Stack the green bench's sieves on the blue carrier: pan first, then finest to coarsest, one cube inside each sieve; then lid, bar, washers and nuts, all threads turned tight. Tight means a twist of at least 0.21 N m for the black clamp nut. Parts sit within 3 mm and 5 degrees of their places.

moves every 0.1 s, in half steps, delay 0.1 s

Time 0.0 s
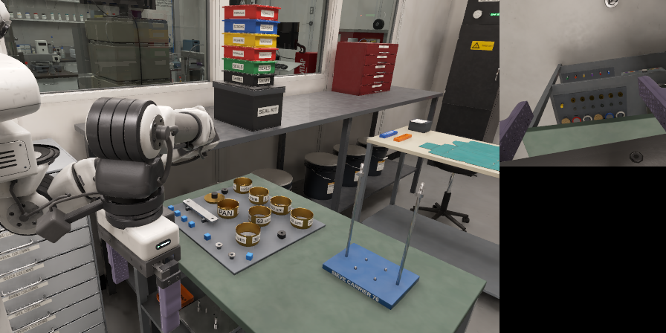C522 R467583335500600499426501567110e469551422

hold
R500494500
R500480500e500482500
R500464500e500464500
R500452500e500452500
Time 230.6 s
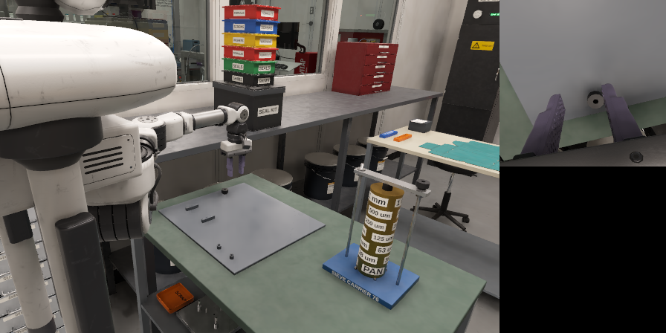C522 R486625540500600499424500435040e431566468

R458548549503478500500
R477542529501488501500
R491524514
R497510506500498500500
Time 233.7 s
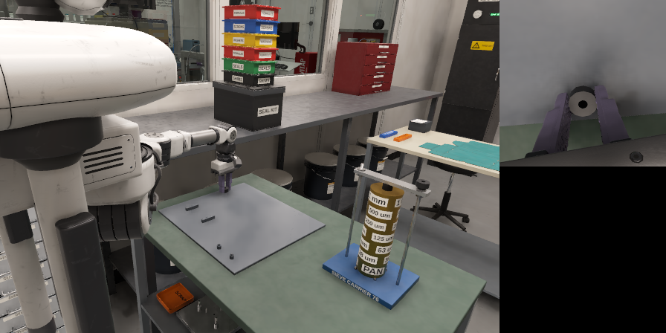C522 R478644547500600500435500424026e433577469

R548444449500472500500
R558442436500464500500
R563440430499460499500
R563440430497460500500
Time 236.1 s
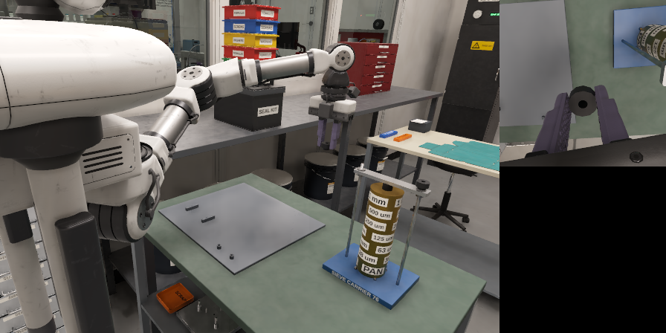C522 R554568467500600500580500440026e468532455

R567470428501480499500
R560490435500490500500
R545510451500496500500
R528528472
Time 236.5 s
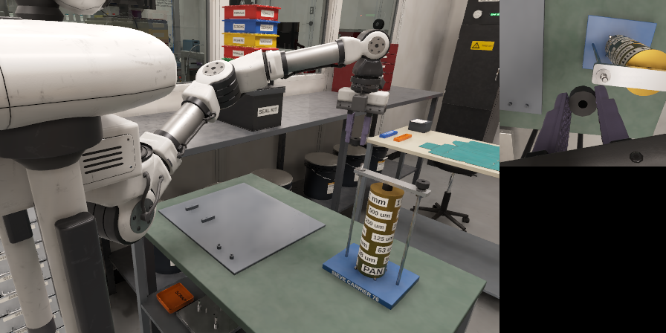C522 R568562452500600500588500453026e482528446

R512528489
hold
hold
R499500499
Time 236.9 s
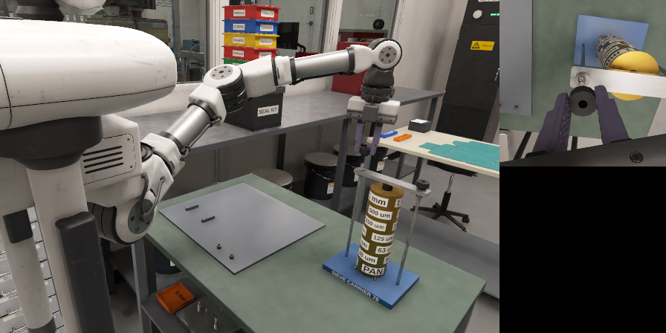C522 R572566448500600500589501454026e485530446

hold
hold
R501502501
R501506501
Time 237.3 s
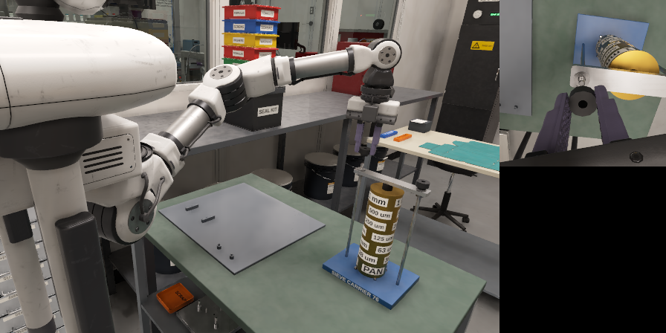C522 R572566448500600500589500454026e485530446

R501512501
R500512503
R500512503
R501512501
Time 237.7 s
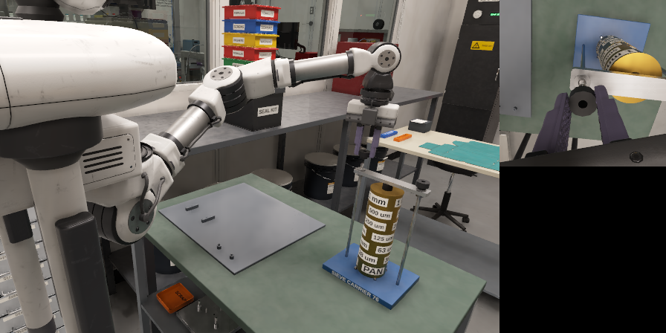C522 R572568449500600500589500454026e485531446

R500512500
R500512500
R499510501
R500512503
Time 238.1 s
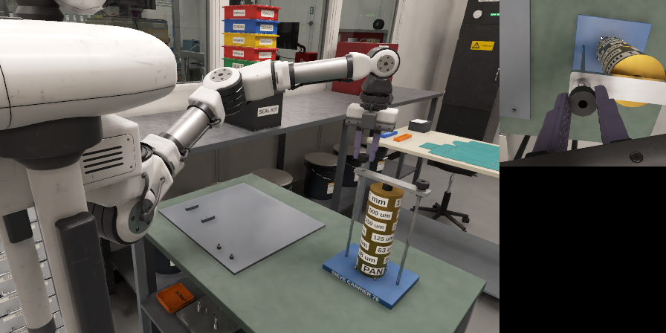C522 R572571448500600500589500454026e484532447

R501512501
R500512500
R500512500
R500512500
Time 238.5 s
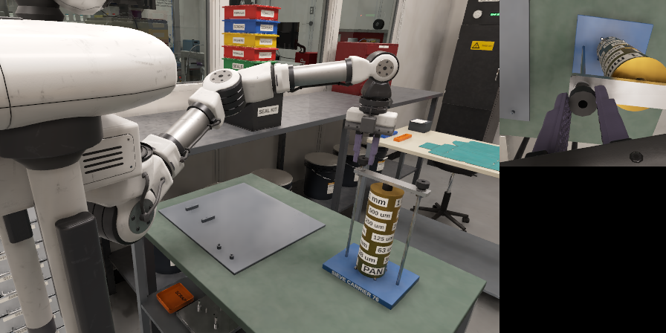C522 R572573449500600500589500454026e484533448

R500512500499500499500
R500508500
R500506500500500500500
hold
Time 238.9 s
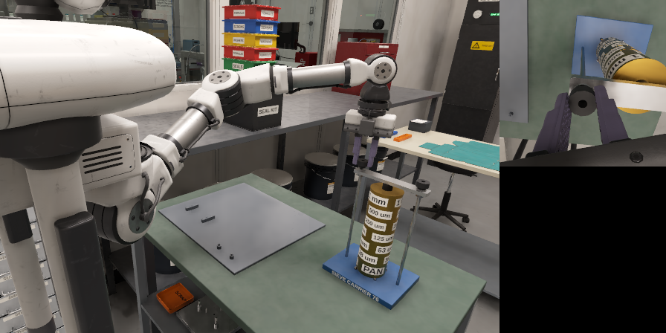C522 R572575449501600500589499454025e483533449

hold
R500506500501546501500
R500506500501592501500
R500506500501616501500
R500506500501618501500
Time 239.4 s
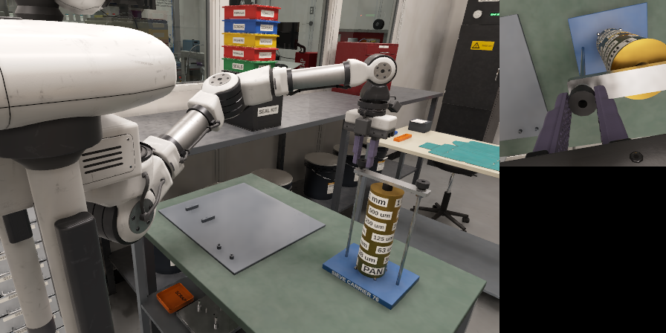C522 R572575449501600500563500422025e483535449

R500506500501618501500
R501506499501616501500
R501506499501616501500
R501506499501618501500
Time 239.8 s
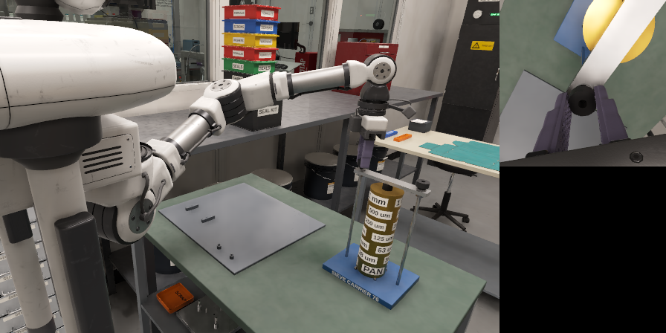C522 R572575449501600500486500401025e484539451

R500506500501618501500
R500506500501618501500
R501506499501618501500
R501506499501618501500
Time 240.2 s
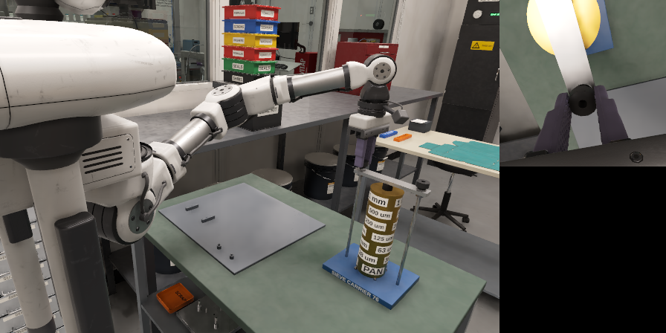C522 R572575449501600500417500444025e485542452

R501506499501618501500
R501506499501618501500
R501506499501618501500
R501506499501618501500
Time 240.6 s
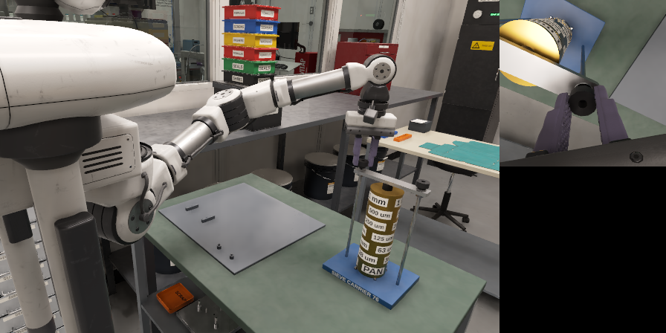C522 R572575449501600500403501524025e486544452

R501506499501618501500e500500500
R501506499501618501500e496490498
R501506499501618501500
R501506499501610501500
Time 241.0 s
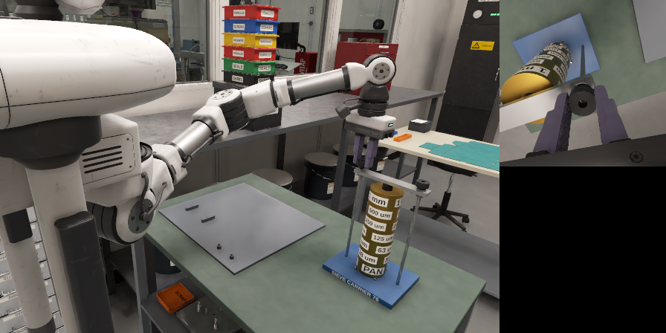C522 R572575449501600500452501588025e486544453

R501506499501570501500
R501506499501528501500
hold
hold
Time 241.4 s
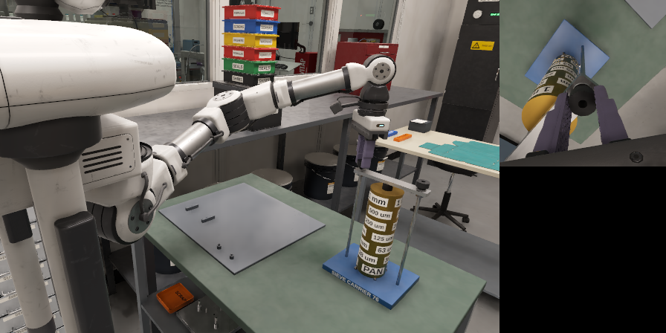C522 R572575449501600499491501600025e486545453

R500500500500500500500
hold
hold
hold
R501500499500500500511
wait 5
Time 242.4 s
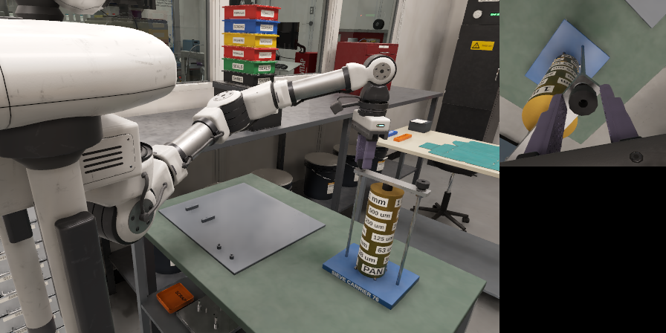C522 R572575449501600499491501600036e486545453

R499500501500498500500
R499502501501462501500
R500504500501416501500
R501504499501388499500
R500504500500380497500
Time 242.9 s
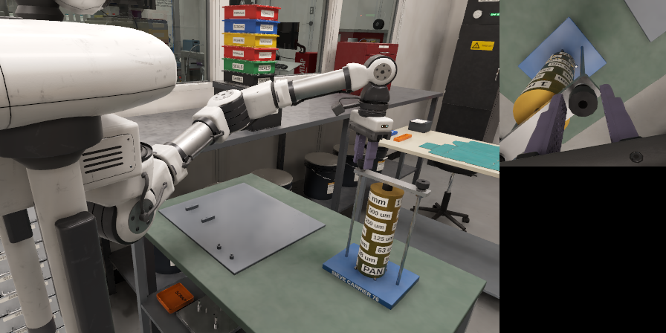C522 R572575449500600500464500593036e486544452

R500502500499378499500
R500500500499378499500
R500500500500378500500
R500500500500378500500
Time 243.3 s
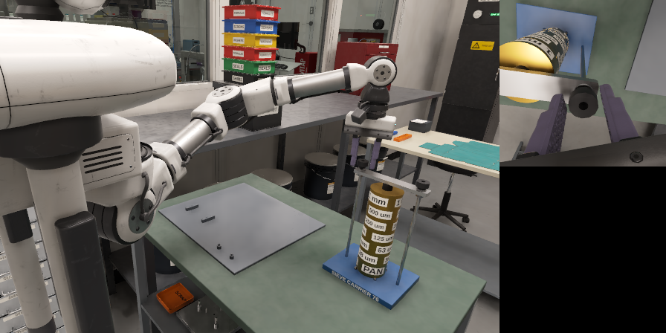C522 R572576449500600500406500533036e485542452

R500500500499380499500
R500500500499380499500
R499500501500378500500
R500500500500378500500
